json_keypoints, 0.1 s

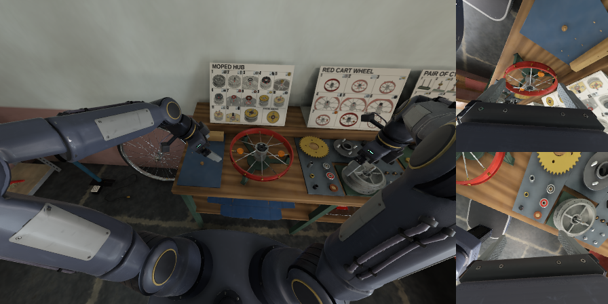R 388 -423 217, 0 0 -100, 50 -86 0, 110. L 417 100 229, 25 -45 -86, 87 50 0, 110. Base. Head 5 52. Camera 47 6 680, 61 5 -79, 9 -100 0
{"right": {"points": [388.6, -423.1, 336.5, 355.8, -366.7, 216.8, 421.1, -478.7, 216.3]}, "left": {"points": [386.7, 153.6, 332.0, 473.5, 132.0, 228.9, 360.8, 67.6, 229.3]}, "base": [0.0, 0.0, 0.000], "head": [0.087, 0.906]}

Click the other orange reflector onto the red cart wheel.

{"done": true}
